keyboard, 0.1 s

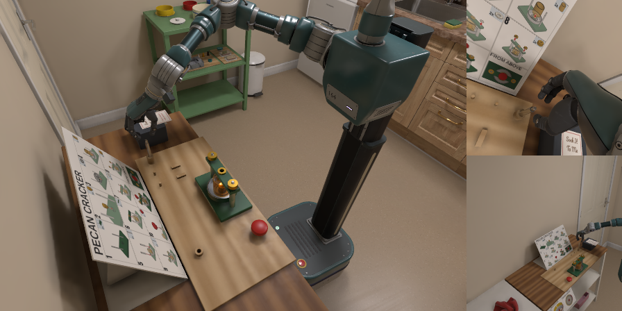R -277 606 718, 0 100 -1, -94 -1 -33, 28, tips 15 25 124, 24 68 125, 6 69 125, -10 40 66, -21 39 60. Base. Camera 746, 1 70 71, 100 -2 0

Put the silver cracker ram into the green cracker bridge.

> f4 s1 x1
